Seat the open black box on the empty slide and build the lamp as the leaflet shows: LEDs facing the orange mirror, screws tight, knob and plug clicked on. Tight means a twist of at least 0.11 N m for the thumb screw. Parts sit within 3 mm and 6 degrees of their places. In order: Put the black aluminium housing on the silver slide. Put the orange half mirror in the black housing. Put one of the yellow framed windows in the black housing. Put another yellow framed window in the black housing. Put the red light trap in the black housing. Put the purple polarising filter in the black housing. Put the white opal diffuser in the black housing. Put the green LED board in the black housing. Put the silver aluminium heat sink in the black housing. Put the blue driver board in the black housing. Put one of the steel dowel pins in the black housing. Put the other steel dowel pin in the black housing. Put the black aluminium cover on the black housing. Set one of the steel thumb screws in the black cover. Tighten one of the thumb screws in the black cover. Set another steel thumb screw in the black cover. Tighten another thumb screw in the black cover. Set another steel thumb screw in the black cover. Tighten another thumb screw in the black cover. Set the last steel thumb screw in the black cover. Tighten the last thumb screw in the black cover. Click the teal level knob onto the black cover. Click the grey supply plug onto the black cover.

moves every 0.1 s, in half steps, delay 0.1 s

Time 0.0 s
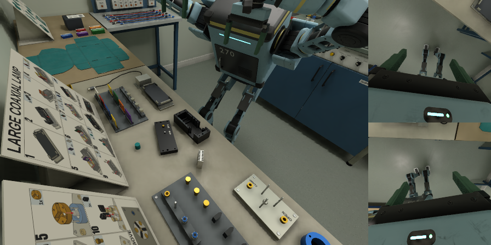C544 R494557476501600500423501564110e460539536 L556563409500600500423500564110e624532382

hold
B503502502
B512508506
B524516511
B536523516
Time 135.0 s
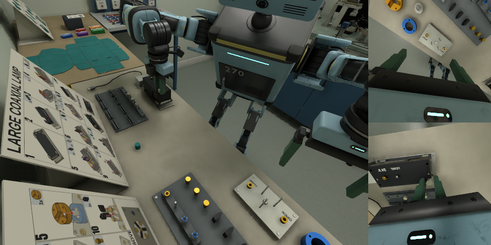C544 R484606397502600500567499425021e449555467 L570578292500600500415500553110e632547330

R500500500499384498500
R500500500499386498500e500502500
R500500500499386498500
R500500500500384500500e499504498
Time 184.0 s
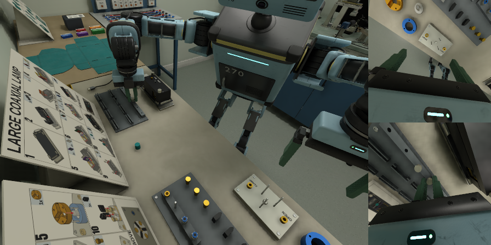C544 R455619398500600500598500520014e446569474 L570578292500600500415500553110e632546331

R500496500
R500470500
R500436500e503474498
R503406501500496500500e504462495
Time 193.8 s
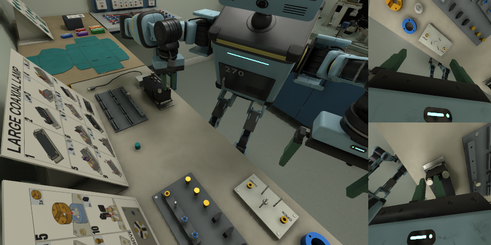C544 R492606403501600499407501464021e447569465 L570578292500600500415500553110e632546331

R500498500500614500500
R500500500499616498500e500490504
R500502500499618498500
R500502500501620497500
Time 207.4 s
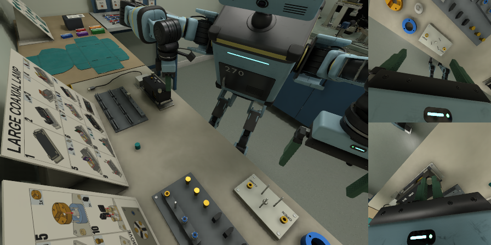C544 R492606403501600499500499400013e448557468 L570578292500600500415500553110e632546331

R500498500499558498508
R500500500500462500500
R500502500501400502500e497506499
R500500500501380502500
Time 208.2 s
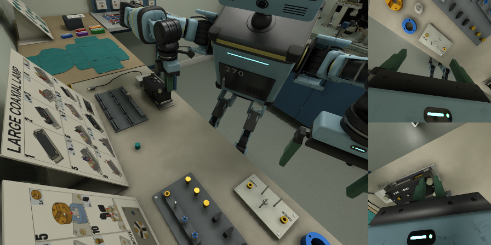C544 R492606403501600499552499414021e448558468 L570578292500600500415500553110e632546331

R500502500499378503500e499508498
R500500500501380502500
R500498500500380500500
R500500500500380500500e497512499
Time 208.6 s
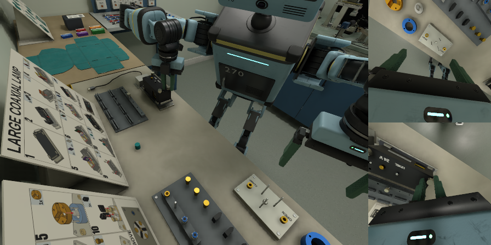C544 R492606403501600499599499487021e448560467 L570579292500600500415500553110e632547331

R500502500498380501500
R500500500498378501500e501506497
R500500500501378502500
R500500500501380502500
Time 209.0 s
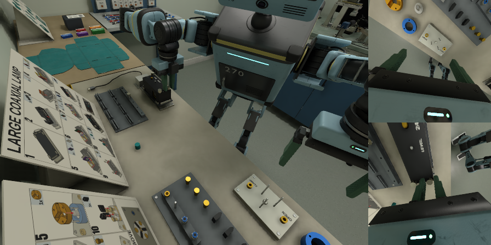C544 R492606403501600499572500570021e448562467 L570578292500600500415500553110e632546331

R500500500500380500500e499510498
R500500500500380500500
R500500500498380501500e501508497
R500500500498378501500
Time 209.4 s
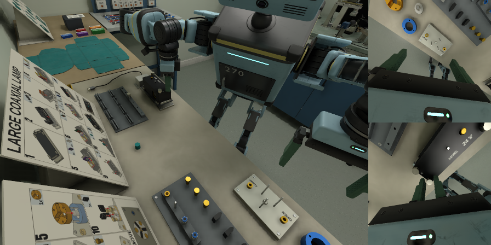C544 R492606403501600499490501600021e447565466 L570578292500600500415500553110e632546331

R500500500501378502500e499506498
R500500500501380502500
R500500500500382500500
R500502500500384500500e498508501
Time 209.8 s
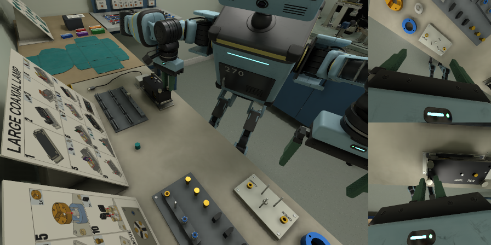C544 R492606403501600499416501554021e447566466 L570578292500600500415500553110e632546331

R500500500499384503500
R500500500499382503500
R500500500500432500479
R500500500500528500500e499494503
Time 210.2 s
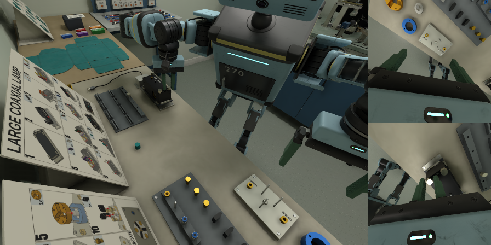C544 R492606403501600499404501470021e447569465 L570578292500600500415500553110e632546331

R500500500500596500500
R500500500502618499500
R500500500501620497500e501490502
R500500500499620498500
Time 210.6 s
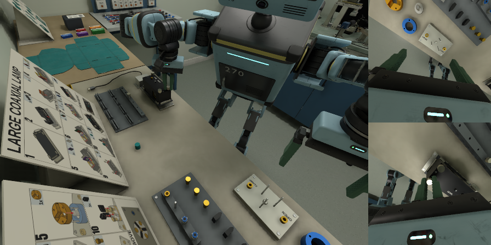C544 R492606403501600499402501518013e447568465 L570578292500600500415500553110e632546331

R500500500500620500500e499490503
R500500500499622498500
R500500500499622498500e503486505
R500500500501620497500
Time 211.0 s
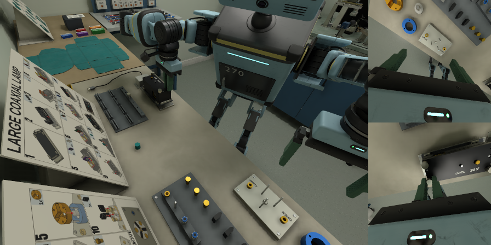C544 R492606403501600499453501588013e447566466 L570578292500600500415500553110e632546331

R500500500501620497500
R500500500499620498500e502488503
R500500500500620500500
R500500500500620500500
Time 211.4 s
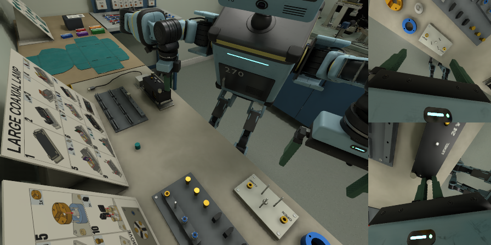C544 R492606403501600499539500592013e448563466 L570578292500600500415500553110e632546331

R500500500499620498500e502490503
R500500500499620498500
R500500500499620498500
R500500500501620497500e502488503
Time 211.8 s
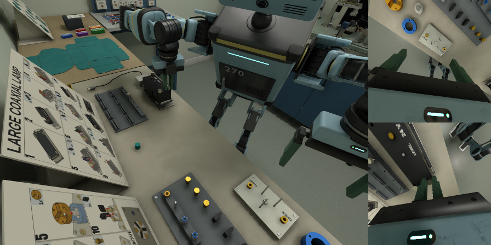C544 R492606403501600499593499538013e448561467 L570578292500600500415500553110e632546331

R500500500501620497500
R500500500502622499500
R500500500502622499500e503488498
R500500500499622498500
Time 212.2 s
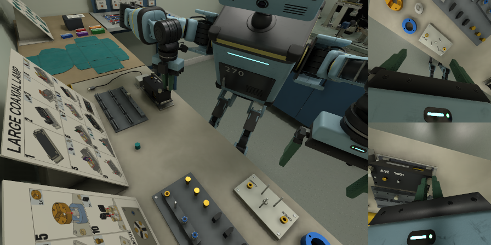C544 R492606403501600499581499442013e448559467 L570578292500600500415500553110e632546331

R500500500500594500500
R500500500500548500500
hold
hold
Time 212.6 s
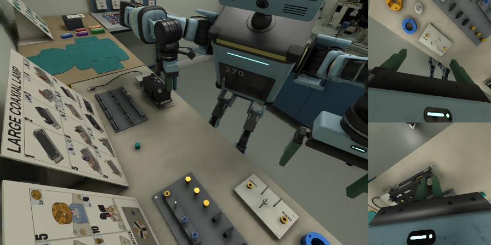C544 R492606403501600499530499404013e448558468 L570578292500600500415500553110e632546331

hold
R500500500500534500500
R500500500499568498500e502492503
R500500500499580498500
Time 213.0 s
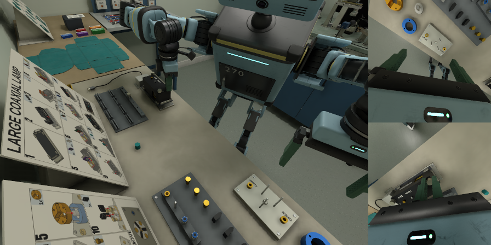C544 R492606403501600499520499402013e448557468 L570578292500600500415500553110e632546331

R498500501502582499500
R499500503502584499500e502488503
R501500502500578500500
R501498502500548500500
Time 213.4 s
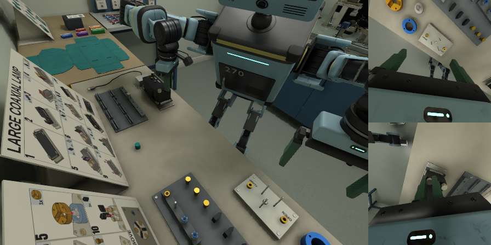C544 R492606403501600499461500408014e449555468 L570578292500600500415500553110e632546331

R501498502500518500500
hold
hold
R500500500500502500514
hold
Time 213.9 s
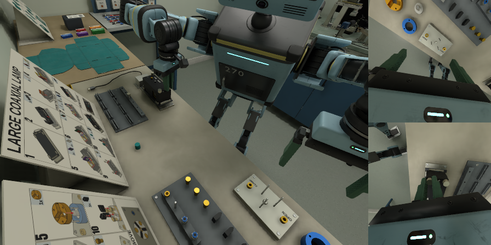C544 R492606403501600499442500419013e449555468 L570578292500600500415500553110e632546331

R500498500500500500500
hold
hold
hold
hold
